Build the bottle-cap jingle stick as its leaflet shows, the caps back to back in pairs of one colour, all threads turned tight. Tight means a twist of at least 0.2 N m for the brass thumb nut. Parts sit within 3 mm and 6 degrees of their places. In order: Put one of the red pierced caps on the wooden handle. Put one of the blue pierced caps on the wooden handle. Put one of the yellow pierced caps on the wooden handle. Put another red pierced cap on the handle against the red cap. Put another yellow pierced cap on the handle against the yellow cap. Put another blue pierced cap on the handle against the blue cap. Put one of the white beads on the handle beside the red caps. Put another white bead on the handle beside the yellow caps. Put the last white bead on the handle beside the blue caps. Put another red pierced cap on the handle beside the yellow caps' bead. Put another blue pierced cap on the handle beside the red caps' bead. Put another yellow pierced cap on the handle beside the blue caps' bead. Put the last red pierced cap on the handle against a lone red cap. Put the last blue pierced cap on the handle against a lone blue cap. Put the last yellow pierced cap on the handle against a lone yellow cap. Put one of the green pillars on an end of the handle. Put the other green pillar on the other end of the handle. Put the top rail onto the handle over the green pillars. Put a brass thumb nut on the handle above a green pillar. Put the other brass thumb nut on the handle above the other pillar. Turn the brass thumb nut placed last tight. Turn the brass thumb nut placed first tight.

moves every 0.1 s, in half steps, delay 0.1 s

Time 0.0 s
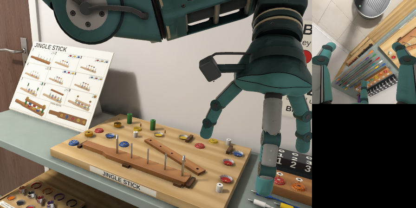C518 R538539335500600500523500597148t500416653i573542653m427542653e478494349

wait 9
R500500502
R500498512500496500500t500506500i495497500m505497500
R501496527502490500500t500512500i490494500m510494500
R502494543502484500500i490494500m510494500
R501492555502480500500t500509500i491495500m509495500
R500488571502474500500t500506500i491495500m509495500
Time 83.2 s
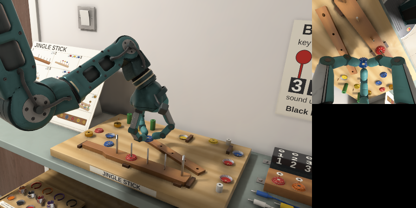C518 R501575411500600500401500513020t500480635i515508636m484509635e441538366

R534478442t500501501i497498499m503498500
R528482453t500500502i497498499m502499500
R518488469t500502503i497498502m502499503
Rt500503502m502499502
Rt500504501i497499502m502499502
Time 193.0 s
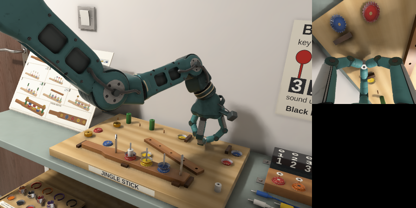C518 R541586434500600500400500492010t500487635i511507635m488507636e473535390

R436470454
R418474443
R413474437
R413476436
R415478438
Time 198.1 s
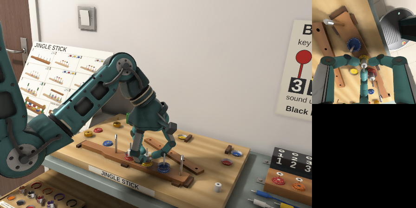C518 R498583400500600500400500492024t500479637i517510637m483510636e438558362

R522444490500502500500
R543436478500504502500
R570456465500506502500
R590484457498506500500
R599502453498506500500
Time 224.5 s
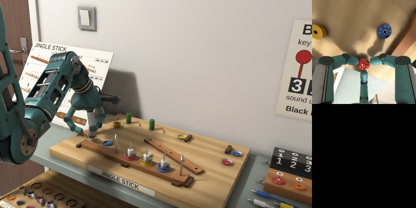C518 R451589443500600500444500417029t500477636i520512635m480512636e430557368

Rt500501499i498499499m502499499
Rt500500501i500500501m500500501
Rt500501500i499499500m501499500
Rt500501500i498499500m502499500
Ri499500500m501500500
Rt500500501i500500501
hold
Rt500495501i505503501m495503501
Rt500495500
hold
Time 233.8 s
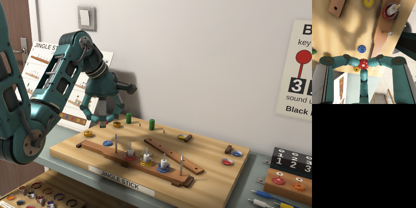C518 R469574427500600500421500438021t500479635i516509636m484509636e434557368

R567488440500534500500i495495496m505495496
R567488442500534500500i495495496m505495496
R569486440498532500500i495495496m505495496
R567488442498530500500i495495496m505494496
R564492446498530498500i495494496m505494496
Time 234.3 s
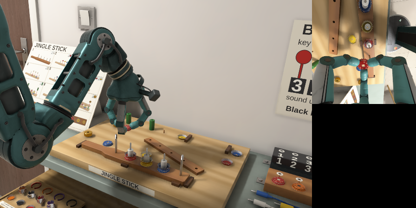C518 R486570411499600500407499464021t500479635i516509635m484509635e439557367

R554498454498526498500i495494496m505494496
R542502462498522500500i495494496m505494496
R525506477500514500500i495494496m505494496
R512508490500508498500t500505498i495494496m505494496
R505508497i495494496m505494496
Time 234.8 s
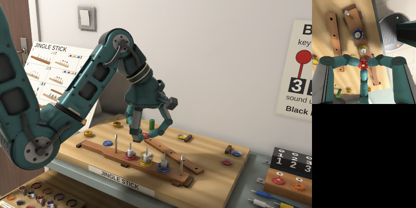C518 R496571403500600500402500481021t500479635i516509635m484509635e442557366

R502506498498502500500i495494496m505494496
R502504498i495494496m505494496
Ri495494496m505494496
Rt500505497i495494496m505494496
Ri496494496m505494496
Ri496494496m504494496
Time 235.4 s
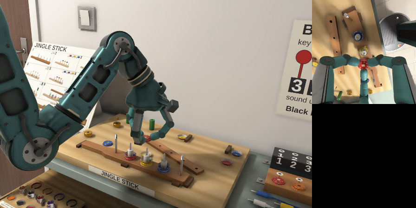C518 R497572402500600499402500481021t500479635i516509635m484509635e442557365

Ri496494496m504494496
Ri496494496m504494496
Ri496494496m504494496
R500502498i496494496m504494496
R504514493i496494496m504494496
R509526486i496494496m504494496
R506524489i496494496m504494496
R503514496i496494496m504494496
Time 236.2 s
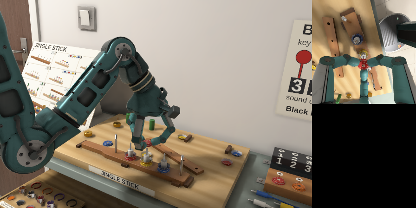C518 R498576400500600499402500481021t500479635i516509635m484509635e440557363

R500510500i496494496m504494496
R500510500i496494496m504494496
R500514500i496494497m504493497
R500516500i496494497m504493496
R500520500i496494497m504493496
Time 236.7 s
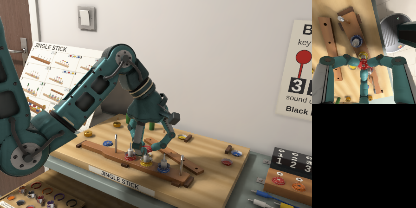C518 R498579400500600500402500481021t500479635i516509635m484509635e438558362

R500522500i496494496m504493496
R500516500i496494496m504493496
R500510500i497494496m504493496
Ri497494497m504493496
Ri497494497m504493496
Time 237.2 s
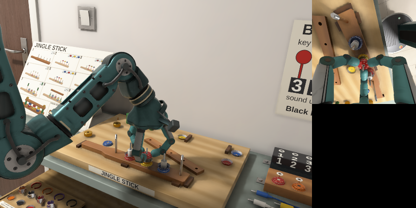C518 R498583400500600499402500481021t500479635i516509635m484509635e437558360

Ri497494497m504493496
Ri497493497m503493496
R500500500t500504498i497495498m503495498
Rt500501499i499498499m501498499
Rt500499500i501500500m499500500
Rt500498500i501501500
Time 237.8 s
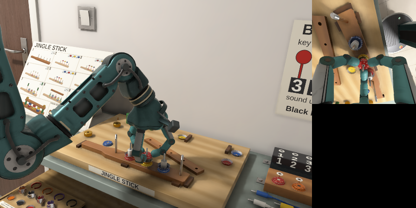C518 R498583400500600499402500481023t500478635i517510636m483510636e437558360

Rt500498500i502501500m498501500
Rt500498500i502501500m498501500
Rt500497500i503502500m497502500
Rt500498500i503502500m497502500
Rm497502500
Rt500500501
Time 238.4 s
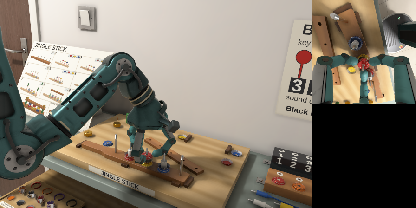C518 R498583400500600499402500481031t500475635i520512636m480512636e437558360

Ri501501501m499501501
hold
R500498500
R500496500
R500492500
R500480500
R497466505500498500500
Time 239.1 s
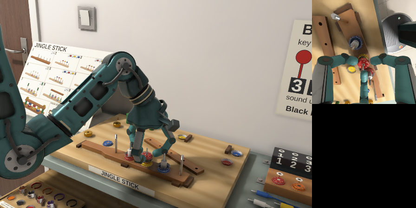C518 R498582400500600499402500481033t500475636i522512637m478513637e438558361

R479454522498488502500
R459454543495474503500
R443470560495466503500
R435490569495466505500
R432500572495466505500
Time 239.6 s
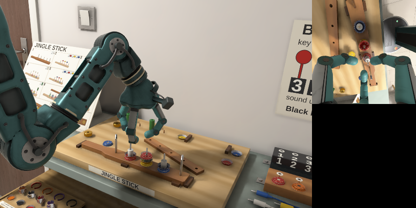C518 R489572410499600497407498463033t500475636i522512637m478513637e440557368

R433506570495464505500
R433514570495464505500
R436524565495466505500
R451540549495468503500
R469550533497474504500
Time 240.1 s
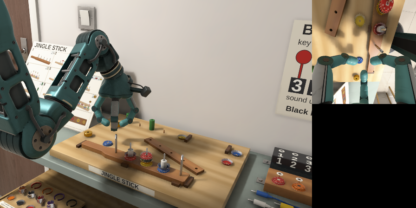C518 R471576428497599490423492436033t500475636i522512637m478513637e437556373

R487544516499484504500
R495530503500492502500
R500516498500496500500
hold
hold
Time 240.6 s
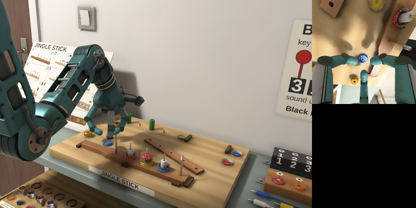C518 R468585431497599488431489428033t500475636i522512637m478513637e435556371

hold
R502510500
R504520499
R502524498
R500522500
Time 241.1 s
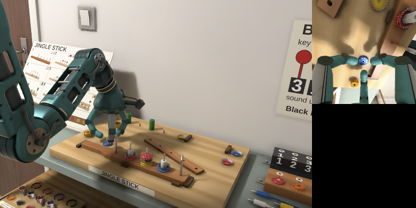C518 R469588431497599488431489428033t500475636i522512637m478513637e435557370

R500518500
R500512500
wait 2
Rt500501500i499500500m501500500
Rt500503499i497498498m503498498
hold
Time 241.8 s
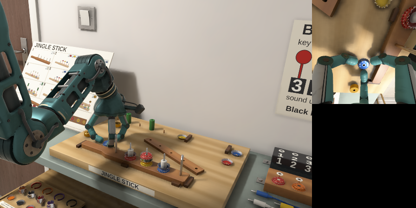C518 R469591431497599488431489428033t500475636i522512637m478512637e434557369

R500502502502500500500
R501502506504500499500t500499501i501500501m499500501
R504500511506500499500t500499501
R504500513509500498500
R503500515511500498500
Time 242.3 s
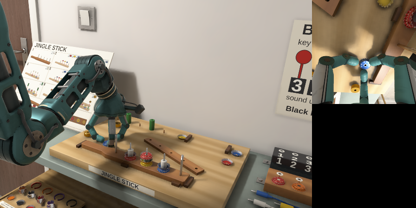C518 R469591432498600491431492428030t500477636i520512636m480512636e434557368

R503498515511500498500
R504498511511500498500
R503500507509500498500
R500502502
R498504498502500498500
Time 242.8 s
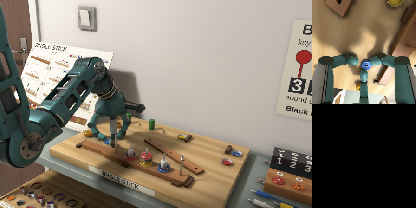C518 R470591435500600499431499427030t500477637i520512636m480512636e434557366

R499504494
R498502491
hold
hold
hold
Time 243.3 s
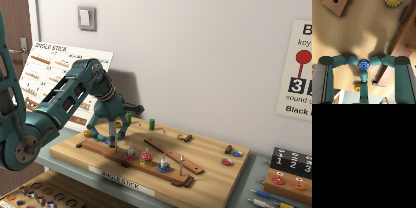C518 R470591434500600500431500427030t500477637i520512636m480512636e433558365

Rt500503500i498499500m502499500
Rt500505500i496498500m504498500
Rt500505500
Rt500504500i496498500m504498500
R500500500t500501498i498499498m502499498
Rt500504496i493496495m507496495
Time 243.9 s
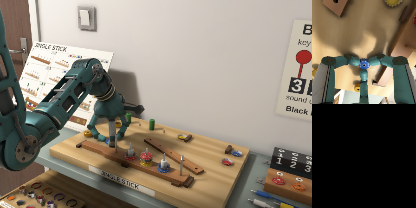C518 R470591434500600500431500427025t500480637i518511637m482511637e433558365

Rt500508494i489493492m511493492
Ri488493492m512493492
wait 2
Ri490494494m510494494
hold
R500504500
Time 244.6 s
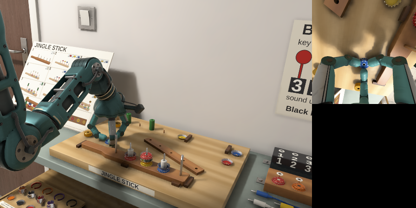C518 R470590434501600500431501427020t500482635i516509635m484509635e433558365

R500502500
hold
R500500500
R500498500
R500490500
R500484502
R493480503500502500500
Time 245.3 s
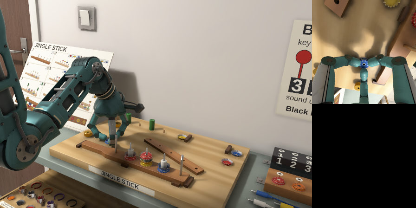C518 R470589434500600500431500427020t500482635i516509635m484509635e433558366

R487480505500506500500
R480486508500512500500
R477492512500518500500
R475496513500520500500
R473498513500522502500
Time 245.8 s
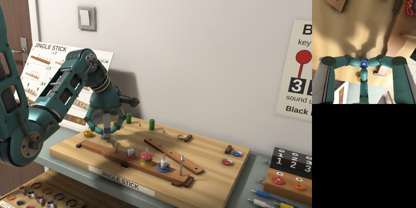C518 R465585436500600500424501435020t500482635i516509635m484509635e433557369

R471500513500522502500
R471500513500522500500
R473500513500522500500
R473500513500522500500
R473500511500522500500
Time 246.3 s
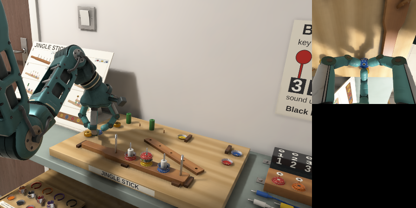C518 R458585439500600500413500451020t500482635i516509635m484509635e431556373

R473500511500520500500
R478502510500518500500
R482502509500514500500
R487502505
R491504504500502502500
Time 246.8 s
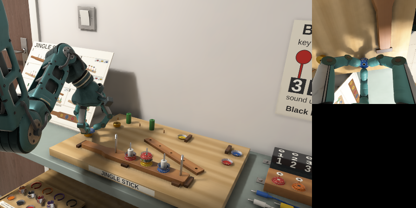C518 R452586442500600501406501466020t500482635i516509635m484509635e430555376

R495506503
R498508502
R500508500
R500506500
hold
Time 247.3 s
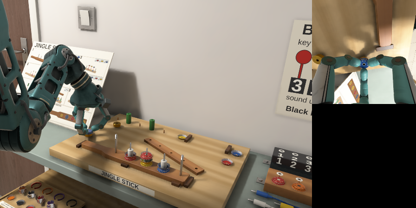C518 R451587443500600500406500466020t500482635i516509635m484509635e429555376

hold
R500500500
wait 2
Rt500503499i495497497m505497497
Rt500501500i499500500m501500500
R500502500t500499500i501500500m499500500
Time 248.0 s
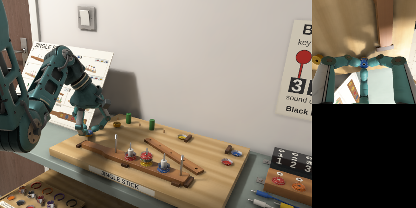C518 R451588443500600500406500466020t500482636i516509636m484509636e429556376

Rt500498500i502501500m498501500
Rt500497500i503502500m497502500
Rt500493500i506503500m494503500
hold
Rt500496501i504502501m496502501
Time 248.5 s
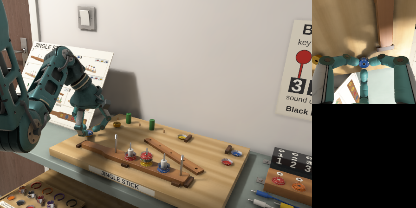C518 R451588443500600500406500466032t500475636i521512636m479512636e429556376

Rt500498501
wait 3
R500502500
R500504500
R500508500
R500508500
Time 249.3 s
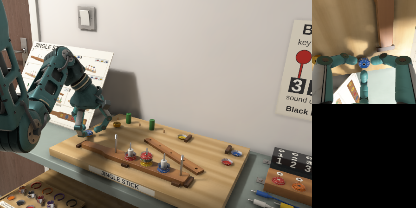C518 R451588443500600500406500466035t500473637i522513637m478513636e429556376

R500506500
R500504500
hold
hold
hold
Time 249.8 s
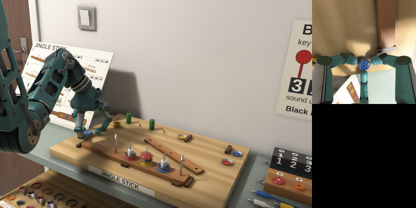C518 R451590443500600500406500466035t500473637i522513637m478513636e429556375

hold
Rt500506500i496497500m504497500
hold
Rt500506500
Rt500504500i495497500m504497500
Rt500498500m504497500
Rt500499499i498499499m502499499
Rt500502497i496498496m504498496
Rt500505497i495497495m505497495
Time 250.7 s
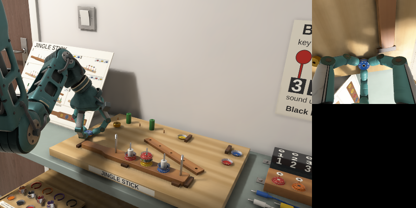C518 R451589443500600500406500466025t500478637i518510637m482510637e429556375

Rt500504498
Rt500504498i495497497m506497497
Ri495497498m505497498
hold
hold
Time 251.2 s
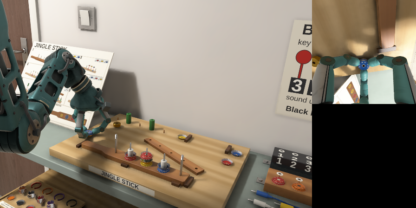C518 R451590443500600500406500466023t500480635i517510636m483510636e429556375

hold
hold
hold
R500498500t500505498i493496496m507496496
R500496500i492496495m508496495
R500492500t500505497
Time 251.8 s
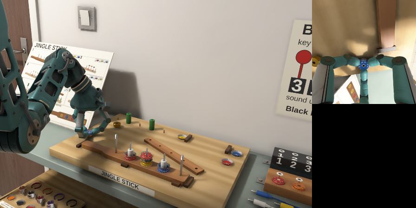C518 R451589443500600500406500466022t500480636i516509636m484509636e429556375

R500490500t500505497
R500486500
R500482498
R500476498
R505472495
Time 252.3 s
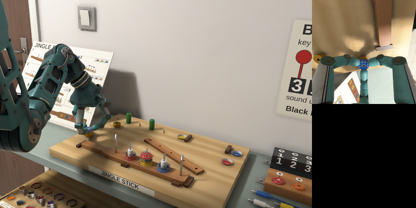C518 R451585442500600500406500466022t500480636i516509636m484509636e429555377

R520468480498504500500
R538468463498506500500
R551470449500506500500
R559474442500506500500
R561478441500508500500
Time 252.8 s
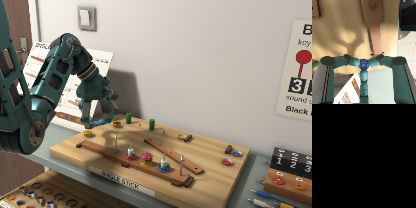C518 R461577433500600501404500470022t500480636i516509636m484509636e432556374

R561480441498508500500
R560478443498508498500
R560478443498508498500
R559482442500508500500
R556486446500506500500
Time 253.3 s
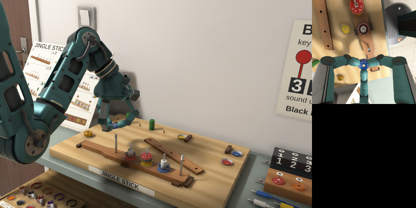C518 R477572417500600500403500478022t500480636i516509636m484509636e436557369

R548492455500506500500
R538498465498506498500
R523504478
R510506490
R503506496
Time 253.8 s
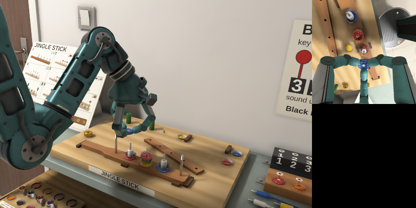C518 R485571409500600500402500481022t500480636i516509636m484509636e438557366

R502504498
hold
R500502498
R500502500t500506496i492497496m508497496
hold
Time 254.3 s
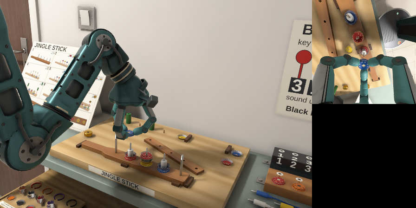C518 R486572408500600500402500481022t500480635i516509636m484509636e437557365

hold
hold
R506514491
R511526486
R509524487
